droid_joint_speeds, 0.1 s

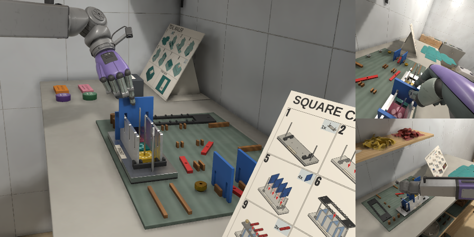R joints -27 85 185 -43 -94 130, 706 171 951, 31 -9 -95, -12 -99 5, 0, tips 17 45 122, 17 61 122, 6 37 82, -8 28 64, -17 31 56. Torso joints 690. Base. Camera 373 -748 1229, 43 84 -32, 90 -44 4

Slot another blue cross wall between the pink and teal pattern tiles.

[0.00, -0.06, 0.004, 0.00, 0.04, 0.04, 1.00, 0.000, 0.000, 0.000, 0.000, 0.000, 0.000, 0.000, 0.000, 0.000, 0.000, 0.000, 0.000, 0.000, 0.000, 0.000, 0.000, 0.000, 0.000, 0.00]
